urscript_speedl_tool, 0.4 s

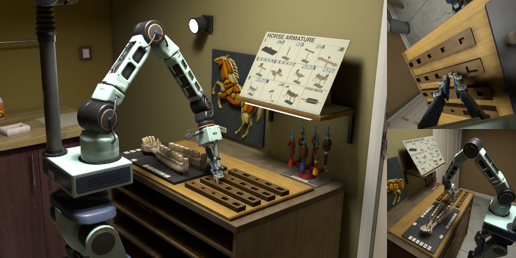R 99 704 1845, 24 89 -38, -47 45 76, 12. Base. Camera 767, 0 27 96, 100 -1 0

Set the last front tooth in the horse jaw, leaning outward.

speedl(in_tool([0.000, -0.015, -0.034, 0.00, 0.00, 0.00]), a=5)
rq_move(255)
set_base([0.000, 0.000, 0.000])
